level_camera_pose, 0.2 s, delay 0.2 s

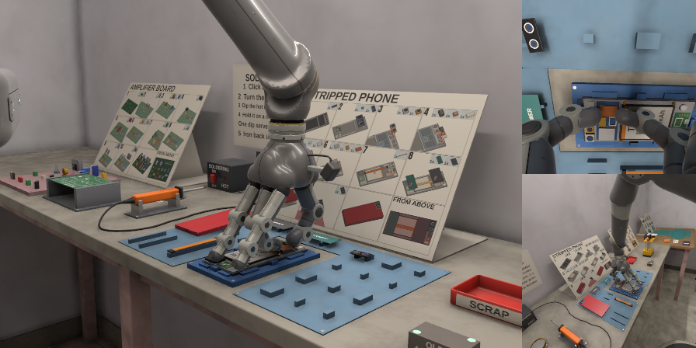R 37 287 869, -2 100 -2, -74 -3 -67, 16, tips 0 -22 158, 30 119 162, 0 18 161, -30 115 165. Base. Camera 308, 0 19 98, 100 0 0
R509572467498600498426497433016t500500500i500500500m500500500r500500500 B500500500

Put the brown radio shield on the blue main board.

R509572467498600498426497433018t500498500m500502500r500500499
